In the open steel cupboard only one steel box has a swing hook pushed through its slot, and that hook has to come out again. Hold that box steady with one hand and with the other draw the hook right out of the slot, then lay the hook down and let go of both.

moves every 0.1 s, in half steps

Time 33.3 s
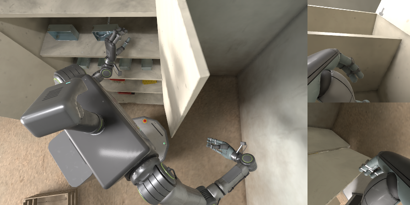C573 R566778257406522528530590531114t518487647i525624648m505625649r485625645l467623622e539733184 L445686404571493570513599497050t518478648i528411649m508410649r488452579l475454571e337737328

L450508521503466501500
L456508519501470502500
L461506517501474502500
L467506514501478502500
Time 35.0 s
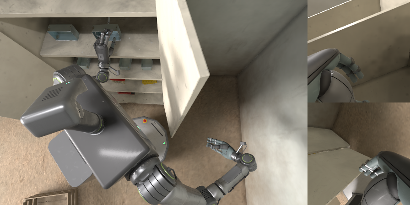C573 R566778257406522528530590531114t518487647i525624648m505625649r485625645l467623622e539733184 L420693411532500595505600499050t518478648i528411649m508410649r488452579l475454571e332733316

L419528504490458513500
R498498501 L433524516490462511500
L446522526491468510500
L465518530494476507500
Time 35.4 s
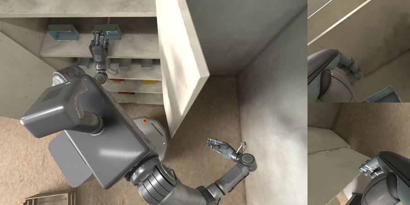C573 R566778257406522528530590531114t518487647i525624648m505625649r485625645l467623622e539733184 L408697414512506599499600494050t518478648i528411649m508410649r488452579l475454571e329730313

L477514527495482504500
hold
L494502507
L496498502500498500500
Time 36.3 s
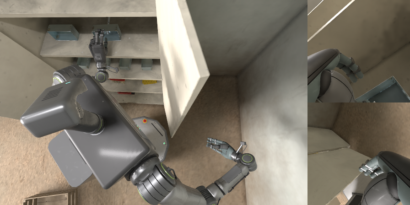C573 R566778257406522528530590531114t518487647i525624648m505625649r485625645l467623622e539733184 L406699417506508600498600493049t518477648i528411649m508411649r488452579l475454571e330731316

L500500520i500504500m500504500
L499500527500496500500t500496500i500504500m500504500
L500500530500496500500t500496500i500504500m500504500
L499500533500494500500i500504500m500504500
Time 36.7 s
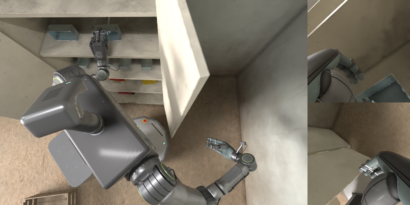C573 R566778257406522528530590531114t518487647i525624648m505625649r485625645l467623622e539733184 L406699421505507600498600493037t518472648i528417649m508416649r488452579l475454571e330731322

L501500532500494500500t500496500i500504500m500504500
L499500533500494500500t500496500i500504500m500504500
L500500530t500496500i500504500m500504500
L500500526500496500500t499496500i500504500m500504500
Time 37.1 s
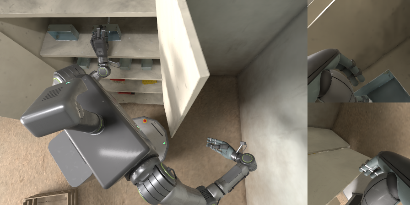C573 R566778257406522528530590531114t518487647i525624648m505625649r485625645l467623622e539733184 L407699426502508600499600492027t518467648i528422649m508422649r488452579l475454571e330732329

L499500518t499496500i500504500m500504500
L498500512t500496500i500504500m500504500
Lt500496500i500504500m500504500
Lt500496500i500504500m500504500
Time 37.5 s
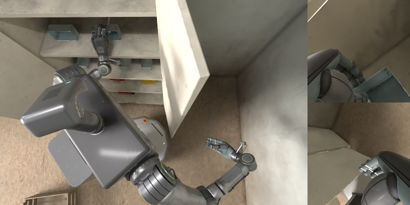C573 R566778257406522528530590531114t518487647i525624648m505625649r485625645l467623622e539733184 L407699429501507600499600493017t518462648i528427649m507427649r488452579l475454571e331732332

Lt500496500i500504500m500504500
Lt500496500i500504500m500504500
Lt500496500i500504500m500504500
Lt500496500i500505500m500504500
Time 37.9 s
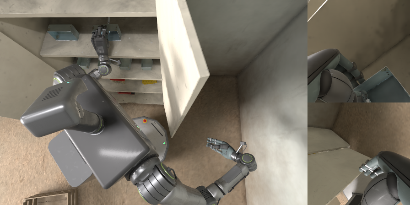C573 R566778257406522528530590531114t518487647i525624648m505625649r485625645l467623622e539733184 L407699429501507600499600493007t518457648i528432649m507432649r488452579l475454571e331732332

Lt500496500i500505500m500504500
Lt500495500i500505500m500504500
Lt500495500i500501500m500505500
Lt500496499i499503499m500501500
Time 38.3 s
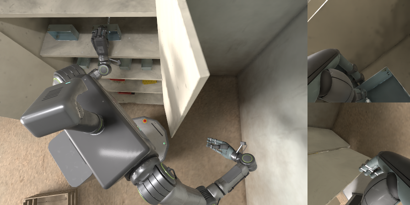C573 R566778257406522528530590531114t518487647i525624648m505625649r485625645l467623622e539733184 L407699429501507600499600493000t518454649i529436650m508436649r488452579l475454571e331732332

Lt501487495i498507497m499505497r500500497l500500498
Lt502479491i497511495m499509494r500500496l501500497
Lt502477490i497512495m499510494l501499497
L497498499i497513495m499511494r500500496l501499497
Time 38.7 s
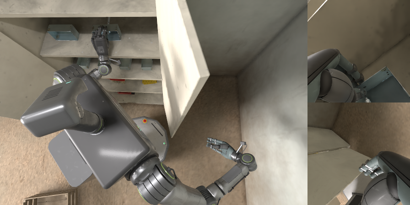C573 R566778257406522528530590531114t518487647i525624648m505625649r485625645l467623622e539733184 L407699429501507600499600493000t518452648i528437649m507437648r488452575l475453568e331732332

L498490494m499510495l501499497
L499482492r500500497l500499497
L498468486t503477490i498512495r500499497l500500497
R497500497 L499460477502500499500
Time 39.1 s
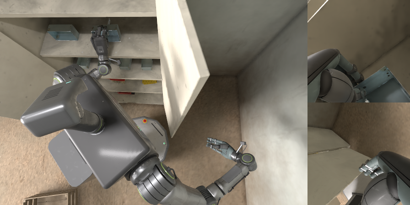C573 R566778257406522528530590531114t518487647i525624648m505625649r485625645l467623622e539733184 L407698428501508600499600492000t518452648i528438649m507437648r488452571l475452564e330731332

R492508497501502502500 L496458460508504499500r500499497l500499497
R483518496501504506500 L495462443514510498500
R469538494499508513500 L494472420521520498500t502477491r500499498
R455558491499512518500 L496482399525526498500
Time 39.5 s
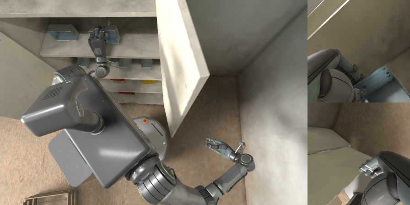C573 R564781257406519529528591531114t518487647i525624648m505625649r485625645l467623622e537734184 L407691421505502600499600498000t518452647i528437649m507437648r489451568l474451561e328730326

R441572490499516522500 L497494382525530498500r499498498l500499499
R432580490500518524500 L499500372523532499500
R429580492500518524500 L502506368518534501500
R428580494498518525500 L504508368515534504500
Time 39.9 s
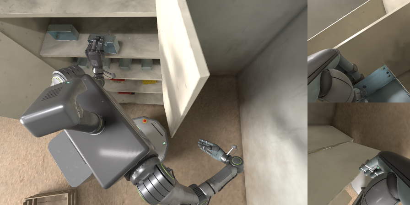C573 R556791256407508537520594529114t518487647i525624648m505625649r485625645l467623622e529739186 L407690403519490598501600510000t518452647i528437649m507437648r488449567l474450561e326726302

R426578495497518523500 L506512369511536506500
R423576494497518523500 L507516371509536507500
R421572493496518521500 L509524374506538508500
R418570492494518522500 L512532377505542511500
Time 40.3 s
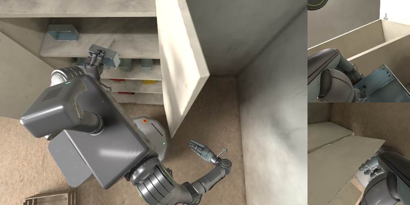C573 R543804255412494547508596526114t518487647i525624648m505625649r485625645l467623622e520744188 L409693379539485591500599516000t518452647i528437649m507437648r488449566l474450560e328717277

R414566493494518522500 L516544380503546512500
R413564494494518522500 L520556385503548512500
R410560498496516521500 L522574395498548512500
R409558500496516521500 L526586404496548511500
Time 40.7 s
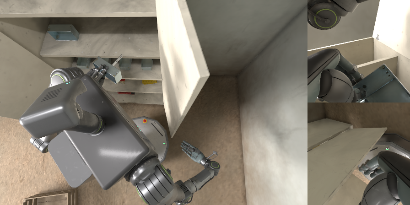C573 R529815255419485556498597523114t518487647i525624648m505625649r485625645l467623622e510747189 L413701360560487579498598518000t518452647i528437649m507437648r488449566l474450560e331708262

R407554506496516521500 L529598416495548509500
R406550510496516521500 L530606424494548507500
R406546519498516520500 L532612432493546505500
R406542525498514520500 L532618438493544505500
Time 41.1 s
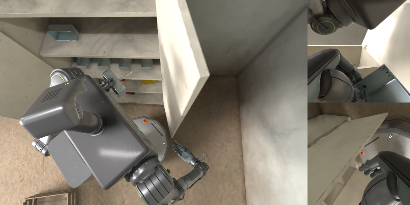C573 R514823256426476563488597523114t518487647i525624648m505625649r485625645l467623622e501750192 L418718346578492562498599515000t518452647i528437649m507437648r488449566l474450560e335709259

R407538532497514519500 L534620444495542504500
R408534540497512519500 L538622447496540502500
R408530544499512518500 L541622449496538502500
R410526548498512516500 L542622451497538499500
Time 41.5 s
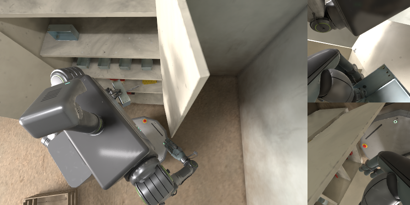C573 R500828262435469569479595523114t518487647i525624648m505625649r485625645l467623622e492753198 L425737336589494545500599513000t518452647i528437649m507437648r488449566l474450560e341718263

R409522546498512516500 L543622453497536499500
R407520547497510514500 L546622454498536501500
R406518545497510514500 L548622455497536503500
R407516542496510515500 L551620456498536505500
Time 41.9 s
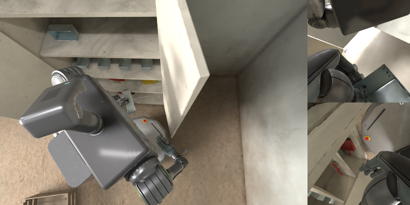C573 R485832270442464573472593524114t518487647i525624648m505625649r485625645l467623622e483754203 L432757327596494527503599512000t518452647i528437649m507437648r488449566l474450560e349729272

R416514538495510513500 L555618457497536508500
R427510534496508511500 L557616456498538510500
R446508526497506508500 L562614456498540512500
R463506516 L564612457498542516500
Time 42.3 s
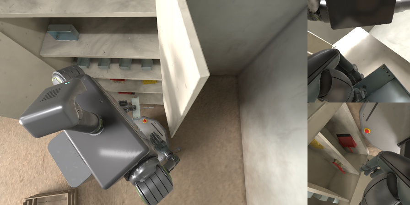C573 R473834276448462577467591524114t518487647i525624648m505625649r485625645l467623622e475755207 L441777319600498508501600510000t518452647i528437649m507437648r488449566l474450560e358740282

R481502511 L567608458499542518500
L568606460500544520500
L568602460501544522500
L567596463503546523500
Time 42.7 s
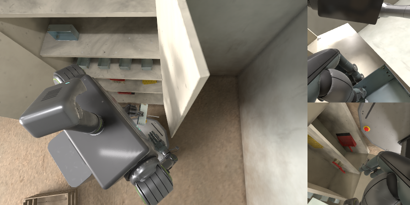C573 R471834277449461577467591524114t518487647i525624648m505625649r485625645l467623622e474755208 L450792312599506488495599510000t518452647i528437649m507437648r488449566l474450560e370748294

L564588466503544523500
L557578471503540523500
L548564475502534521500
L540550481503528516500
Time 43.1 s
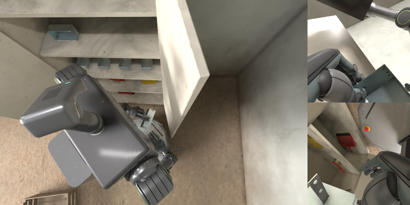C573 R471834277449461577467591524114t518487647i525624648m505625649r485625645l467623622e474755208 L461809305591518464485598513000t518452648i528437649m507437648r488449566l474450560e382753306

L529536485503520512500
L518522492501514508500
L508512494
hold
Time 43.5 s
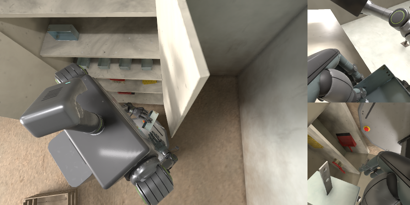C573 R471834277449461577466591524114t518487647i525624648m505625649r485625645l467623622e474755208 L465814303587524456482597516000t518452648i528438649m507437648r488449566l474450560e388755311

hold
L500498500t502477491i496513494
hold
hold
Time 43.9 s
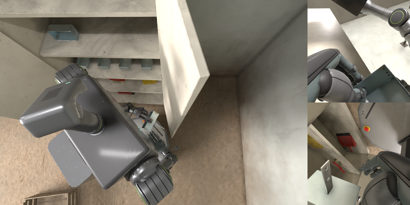C573 R471834277449461577467591524114t518487647i525624648m505625649r485625645l467623622e474755208 L465814302586524455481597516000t518452648i527438649m507438648r488449566l474450560e388755311

hold
hold
L500498500
R499500498
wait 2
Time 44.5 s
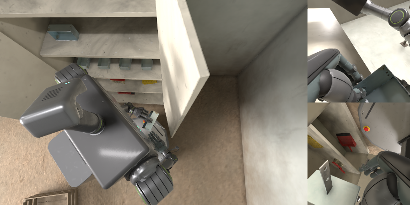C573 R471834277449461577467591524114t518487647i525624648m505625649r485625645l467623622e474755208 L465814302586524455481597516000t517452648i527438649m507438648r488449566l474450560e388755311

R500500500 L500498500
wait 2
R494496507
R491492515
R482488525498498501500
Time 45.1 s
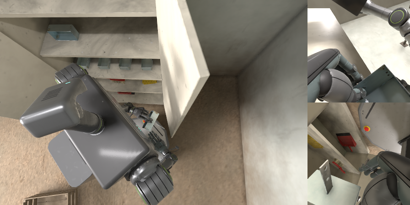C573 R470834278449461577466591524114t518487647i525624648m505625649r485625645l467623622e473754208 L465814302586524455481597516000t517452648i527438649m507438648r488449566l474450560e388755311

R478484534
R473482538497498503500
R472482541
R472482541
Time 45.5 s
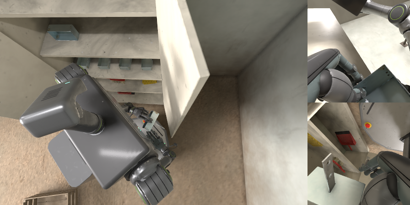C573 R466831284449462577465591522114t518487647i525624648m505625649r485625645l467623622e468754210 L465814302586524455481597516000t517452648i527438649m507438648r488449566l474450560e388755311

R473480542498498501500 Lt501477491i498512495
R475482537
R477484532496498502500
R484488522498500501500
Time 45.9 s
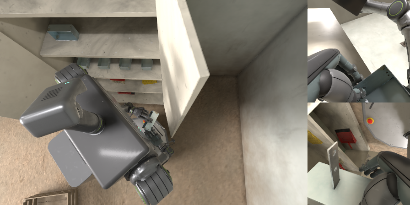C573 R462829290448463577464591520114t518487647i525624648m505625649r485625645l467623622e462753213 L465814302586524455481597516000t517452648i527437649m507438648r488449566l474450560e388755311

R489492516
hold
R497498503
hold
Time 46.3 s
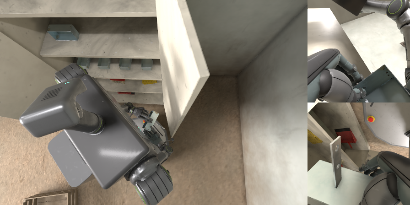C573 R461828292449463577464591520114t518487647i525624648m505625649r485625645l467623622e460753214 L465814302586524455481597516000t517452648i527437649m507438648r488449566l474450560e388755311

hold
Rt500503501i500497501m500497500r500497500l500498501
Rt500507501i500493501m500493500r500493500l500495503
Rt500510501i500490501m500490500r500491500l500493504
Rt500510500i500490500m500490500r500490500l500493503
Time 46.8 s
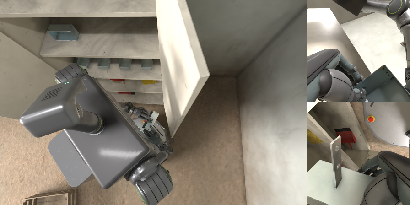C573 R461828292449463577464591520104t518495648i525616650m505618649r485618645l466618625e460753214 L465814302586524455481597516000t517452648i527437649m507438648r488449566l474450560e388755311

Rt500510500i500491499m500490500r500490500l501493503
Rt500510500i500491500m500490500r500489500l500495502
Rt500502500i500502500m500501500r500497500l500499500
Rt500513501i500498501m500501500r500498500
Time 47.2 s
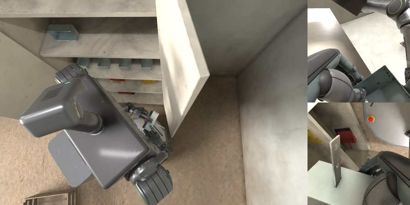C573 R461828292448463577464591520090t518501648i525609650m505609649r485608645l468606630e460753214 L465814302586524455481597516000t517452648i527438649m507438648r488449566l474450560e388755311

Rt500528500i500490501m500497500
Rt501535499i499485501m500493500r500495500
Rt502533498
Rt502535496i500482499m500490499l499502500
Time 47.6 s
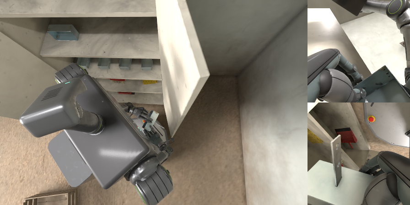C573 R461828292449463577464591521086t518505649i525608650m505609649r485609645l468605630e460753214 L465814303586524455481597516000t517453648i527438649m507438648r488449566l474450560e388755311

hold
Rr501494500
hold
Rr500494500
L499498498t501482494i499508497m500506497
Lt500494498i500503499m500502499
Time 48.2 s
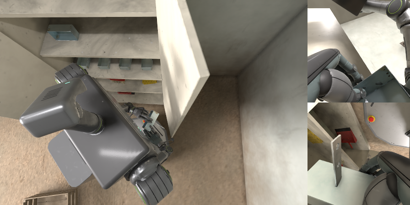C573 R461828293449463577464591521085t518504648i525607649m505608649r485608644l467607630e460753214 L465814302586524455481597516000t517453648i527438649m507438648r488449566l474450560e388755311

Lt500501500i500499500m500499500
hold
Li499498500m500498500
Lt501498499m500498500
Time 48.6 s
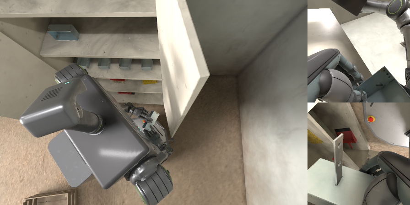C573 R461828292449463577464591520085t520505648i525608649m504608649r485608644l467607630e461753214 L465814302586524455481597516003t516458649i527437649m507437648r488449566l474450560e388755311

Lt501499499i500497500m500497500
Rt499534497 Lt501503498i501493500m500493500r500502503l501502502
Lt502507499i501489501m500490501r500501505l500501504
Lt502511499i501488501m500488501r501503506l501502507
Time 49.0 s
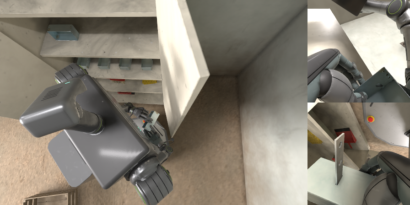C573 R461828292449463577464591520085t521506648i525608649m504609649r485608644l467607630e461753214 L465814302586524455481597516014t517462647i527429649m507429648r488451569l474452563e388755311

Rt496534497r501493500 L500500500t501511500i501488500m501488501r500501507
Lt500509500i500489499m501489500l500500503
Li500493500r500499504l500500502
Lr500500503l500500502
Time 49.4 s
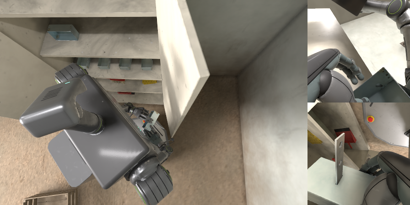C573 R461828292449463577464591520085t521506649i525609649m504609649r485609644l467607630e461753214 L465814302586524455481597516039t518473647i528416649m508416649r488452576l474452568e388755311

Rt495533497m501490500
Lt500500501l501501501
hold
Rt494533496 L494496502t500501501l501501501
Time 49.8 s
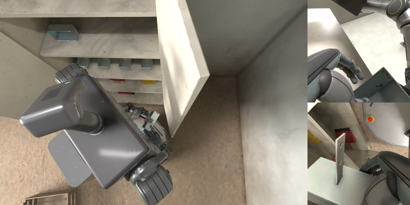C573 R461828292449463577464591520085t520506649i525609649m505609649r485609644l467607630e461753214 L465814302586524455481597516041t518474648i528415649m508414649r488452578l475453570e388755311

L487494506l500500501
L476490510
L465486515
L457480521502500499500
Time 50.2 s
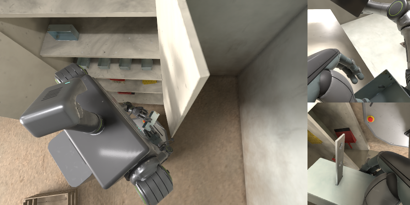C573 R461828292449463577464591520085t518506648i525609649m505609649r485609644l467607630e461753214 L462813304586524455481597516042t518475649i528415649m508414649r488452579l475453571e385754310

L453480522504502498500
L456482519510502498500
L462486514517504495500
L469494509527506493500
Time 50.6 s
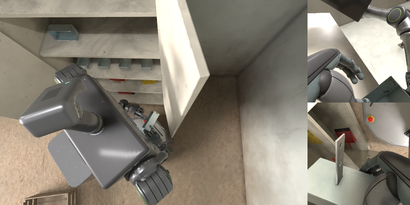C573 R461828292449463577464591520085t518506648i525609649m505609649r485609644l467607630e461753214 L455810307586525455482596521042t518475649i528415649m508414649r488452579l474453571e378753309

L477498503535508489500
L485504500540510487500
R501498497 L488506497542512486500
L489510496544514485500
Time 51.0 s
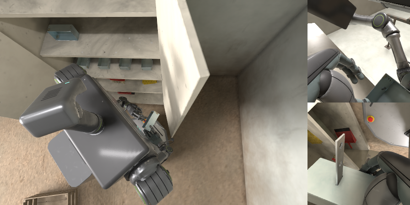C573 R461828292449463577464591520085t518506648i525609649m505609649r485609644l467607630e461753214 L452811308586529457489592538042t518475649i528415649m508414649r488452579l474453571e374752310

R501498497504500498500 L493512494544514485500
R501496497 L496512495544514485500
R501496497504502498500 L496514495543514484500
L497514497543516484500
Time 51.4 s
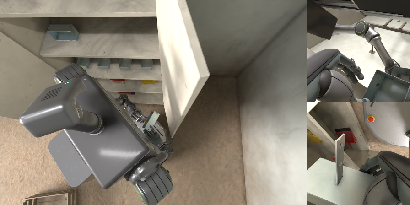C573 R461828292449462577464591521085t518506648i525609649m505609649r485609644l467607630e461753213 L451813307585532458501578562042t518475649i528415649m508414649r488452579l474453571e373752310

R501498497 L497514497543516484500
R501498497 L497512499542518482500
R501498497504500498500 L497510499542518482500
R501498497 L498510501542518482500
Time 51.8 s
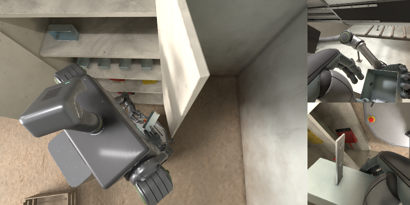C573 R461828292449462577465591521085t518506648i525609649m505609649r485609644l467607630e461753213 L450815307584534458513563577042t518475649i528415649m508414649r488452579l474453571e373752311

R501496497 L498510501540518481500
R501496497504502498500 L497508503540518481500
R501496497t495533496i500480500m501489499r502493500 L497508503540520481500
R501498497 L498508505540520481500
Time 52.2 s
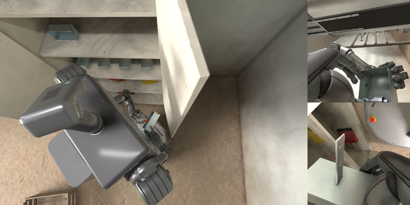C573 R462828291449461577465591523085t518506648i525609649m505609649r485609644l467607630e461753213 L450817307584534457529538588042t518475649i528415649m508414649r488452579l474453571e373752310

L501508506539520479500
L503508507539518479500
L508508508537518480500
R499498498 L510510509533516481500
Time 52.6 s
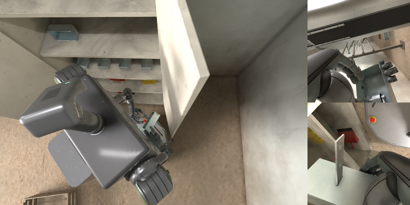C573 R462828291450461577465591523085t517506648i525608649m505609649r486610644l467607630e461753213 L450818308583533456541518590042t518475649i528415649m508414649r488452579l474453571e374752309

L514510507530516483500
L513508505522512486500
L511506504516508491500
hold
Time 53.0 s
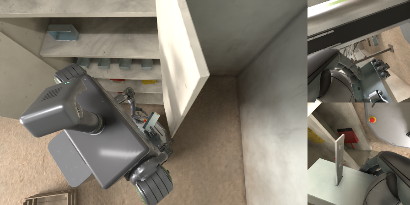C573 R462828291450461577465591523085t517506648i525608649m505609649r486610644l467607630e461753213 L452820309583532454549498587042t518475649i528415649m508414649r488452579l474453571e375752308

Rt497533497r500493501 L503502501504502498500
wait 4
R500496500t498533497r501494500
hold
hold
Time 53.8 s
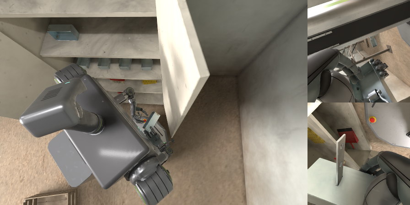C573 R462828291450461577465591523085t517506648i525608649m505609649r485610645l467607630e461753212 L452820310582533454550497587042t518475649i528415649m508414649r488452579l474453571e376752309

hold
L506500498500502500500
L511504495500504500500
L521508493500506500500
L528510490500506500500
